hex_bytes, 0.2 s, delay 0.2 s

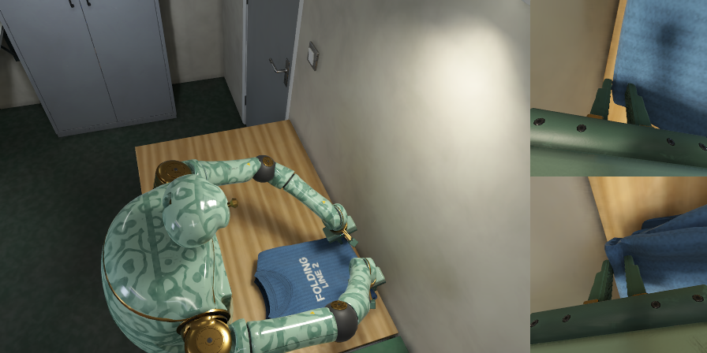R 433 1290 574, 38 92 12, -88 40 -27, 18. L 368 1291 772, 38 92 13, -87 40 -30, 21. Base. Camera 1381, 4 77 64, 100 -5 0

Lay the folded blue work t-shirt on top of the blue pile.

7FD7DA7547BA7FB803CD08057D374C7A08017FDCAE800800800
